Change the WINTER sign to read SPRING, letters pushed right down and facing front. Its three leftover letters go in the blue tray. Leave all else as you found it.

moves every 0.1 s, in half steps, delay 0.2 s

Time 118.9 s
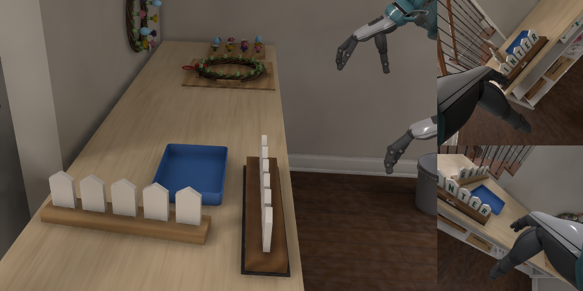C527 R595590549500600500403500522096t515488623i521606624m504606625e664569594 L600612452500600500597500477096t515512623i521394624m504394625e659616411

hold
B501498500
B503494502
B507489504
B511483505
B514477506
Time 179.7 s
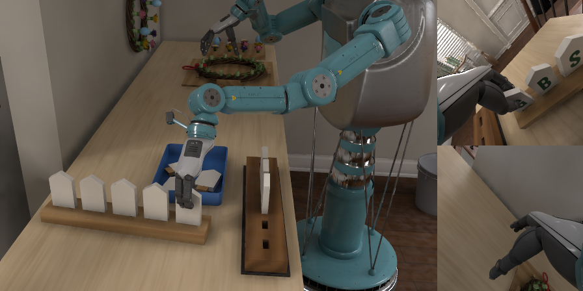C527 R501614665500600500400500493096t515488623i521606624m504606625e551605723 L484642466500600500519500598011t515469624i524442625m506443626e556595520

L500478500t506460478i496520491m499519489
L500464500i496521490
L500460500
L505462509500506500500
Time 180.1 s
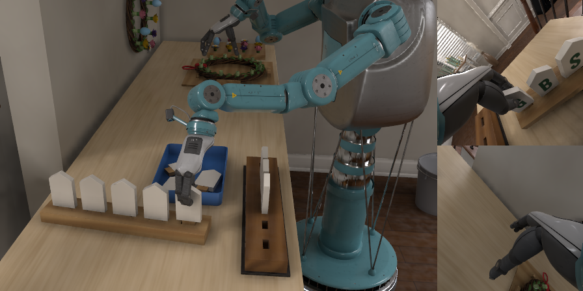C527 R501614665500600500400500493096t515488623i521606624m504606625e551605723 L484638466500600500519500598007t515465623i523442625m505442624e556595520

L516470524500516500500
L532472542500528500500
L546466559500538500500
L555460575502548499500e578550467
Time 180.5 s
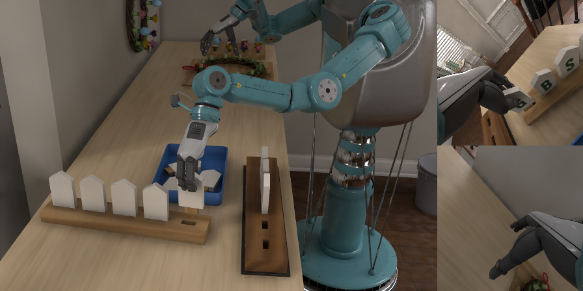C527 R501614665500600500400500493096t515488623i521606624m504606625e551605723 L487631470500600500530500595007t515465623i525443625m504442624e562601517

L561454588501554497500e580538467
L565452593501558497500
L567450594501560497500
L567450594502560499500
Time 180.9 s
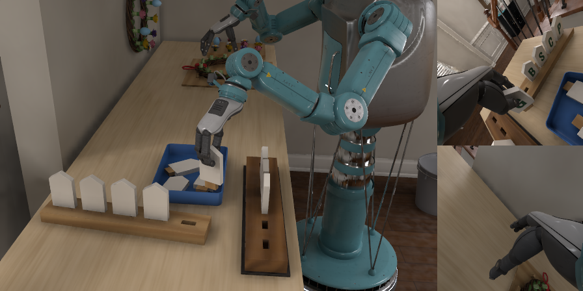C527 R501614665500600500400500493096t515488623i521606624m504606625e551605723 L499622487500600499562501578007t515465623i525443625m504442624e578610510

L567450594502560499500
L567450592502560499500e549480464
L567448592501560497500e557448442
L567450592501560497500e560430437
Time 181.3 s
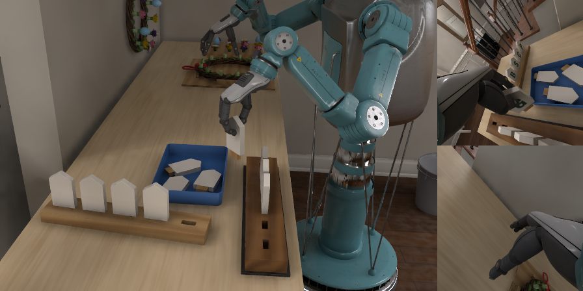C527 R501614665500600500400500493096t515488623i521606624m504606625e551605723 L513612507499600499589501546007t516465623i525443625m504442624e589611505

L564452591503560497500e552426446
L557468583504552499500e542446466
L546496567504542499500t504462479i495522489
L530520543504528499500
